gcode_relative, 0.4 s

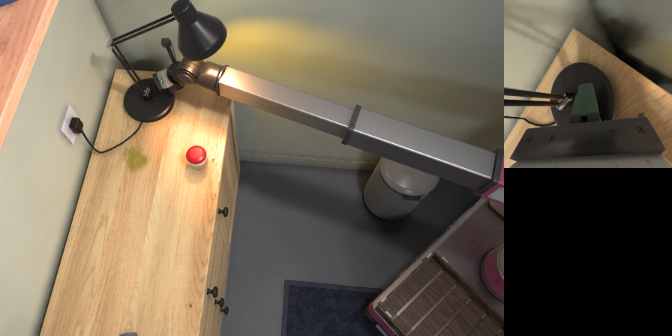R 604 -1238 58, 35 -66 -66, -92 -11 -37, 0. Camera 898 -375 1199, -26 -34 -91, -77 64 -2

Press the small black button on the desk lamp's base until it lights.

G91 G1 X-31.4 Y59.2 Z28.0 A0.0 B0.0 C0.0 S40.0
